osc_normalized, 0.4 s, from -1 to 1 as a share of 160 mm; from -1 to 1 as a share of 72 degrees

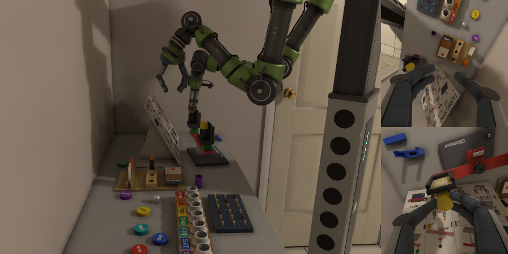R 584 -8 216, 8 8 -99, -62 79 2, 19, tips 0 -20 144, 12 17 145, -12 17 145. L 438 319 366, 0 0 -100, 57 82 0, 36, tips 0 27 146, 12 -26 147, -12 -26 147. Base. Camera -334 1276 578, 56 -78 -28, -81 -59 2

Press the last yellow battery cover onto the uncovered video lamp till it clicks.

[0.000, 0.002, -0.058, 0.000, 0.000, 0.000, 0.93, 0.000, 0.000, 0.000, 0.000, 0.000, 0.000, 0.000, 0.000, 0.000, 0.000, 0.000, 0.000, 0.000, 0.000, 0.000, 0.43, 0.000, 0.000, 0.000, 0.000, 0.000, 0.000, 0.000, 0.000, 0.000, 0.000, 0.000, 0.000]
